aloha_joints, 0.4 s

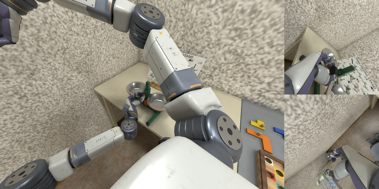R joints 118 24 -94 65 140 -59 118, 639 44 1373, 0 100 0, 39 0 -92, 32, tips 15 23 124, 24 71 125, 6 70 125, -10 40 66, -21 39 59. L joints 60 -11 -101 90 -24 -54 -172, 398 -365 1009, 3 -100 -1, -99 -3 17, 25, tips 15 -26 124, 24 -66 125, 6 -66 125, -10 -40 58, -21 -40 52. Torso joints 710. Base. Head -47 44. Camera 106 -60 1425, 49 -53 -69, -74 -68 0
[1.056, -0.200, -1.764, 1.571, -0.427, -0.934, -3.002, 0.26, 0.015, -0.026, 0.124, 0.024, -0.066, 0.125, 0.006, -0.066, 0.125, -0.010, -0.040, 0.058, -0.021, -0.040, 0.052, 2.064, 0.418, -1.639, 1.131, 2.448, -1.032, 2.057, 0.34, 0.015, 0.023, 0.124, 0.024, 0.071, 0.125, 0.006, 0.070, 0.125, -0.010, 0.040, 0.066, -0.021, 0.039, 0.059, 0.710, 0.000, 0.000, 0.000, -0.826, 0.768]

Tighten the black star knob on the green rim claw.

[0.991, -0.217, -1.865, 1.324, -1.274, -0.936, -3.003, 0.11, 0.016, -0.038, 0.121, 0.023, -0.059, 0.123, 0.006, -0.062, 0.123, -0.010, -0.042, 0.056, -0.021, -0.042, 0.051, 2.065, 0.417, -1.639, 1.131, 2.448, -1.032, 2.058, 0.34, 0.014, 0.023, 0.124, 0.024, 0.071, 0.125, 0.006, 0.070, 0.125, -0.010, 0.040, 0.066, -0.021, 0.039, 0.059, 0.710, 0.000, 0.000, 0.000, -0.826, 0.768]
